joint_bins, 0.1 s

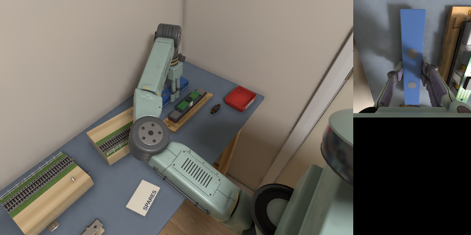R joints -13 110 81 75 73 103 25, 739 -258 23, 0 0 -100, -100 0 0, 38. Torso joints 451. Base. Camera 298 276 636, 41 -54 -74, -79 -61 1

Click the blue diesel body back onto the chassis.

128 128 128 128 128 128 128 61 128 128 128 128
